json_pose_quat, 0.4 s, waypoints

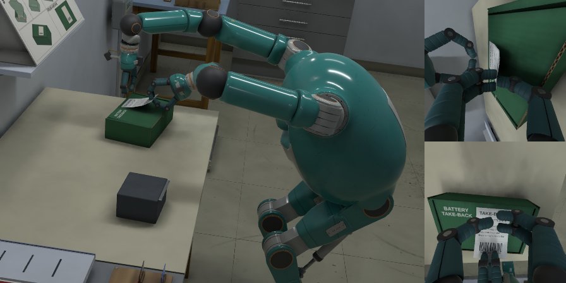R 677 -119 114, 1 0 -100, -16 -99 0, 4, tips 0 -11 130, 12 10 131, -12 10 131. L 596 -89 109, 85 -11 -52, -50 15 -85, 0, tips 0 8 129, 12 -4 130, -12 -4 130. Base. Camera 555 1821 972, -9 -88 -46, -99 4 11
{"right": {"position": [0.677, -0.119, 0.114], "rotation": [0.001, -0.997, 0.078, -0.005], "gripper": 0.004, "thumb": [0.000, -0.011, 0.130], "index": [0.012, 0.010, 0.131], "middle": [-0.012, 0.010, 0.131]}, "left": {"position": [0.596, -0.089, 0.109], "rotation": [0.340, -0.545, 0.679, -0.354], "gripper": 0.000, "thumb": [0.000, 0.008, 0.129], "index": [0.012, -0.004, 0.130], "middle": [-0.012, -0.004, 0.130]}, "base": [0.000, 0.000, 0.000]}

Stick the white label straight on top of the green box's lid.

{"right": {"position": [0.664, -0.116, 0.092], "rotation": [0.001, -0.997, 0.078, -0.004], "gripper": 0.005, "thumb": [0.000, -0.012, 0.130], "index": [0.012, 0.011, 0.131]}, "left": {"position": [0.595, -0.089, 0.095], "rotation": [0.243, -0.582, 0.746, -0.215], "thumb": [0.000, -0.005, 0.120], "index": [0.012, 0.007, 0.122], "middle": [-0.012, 0.008, 0.122]}}
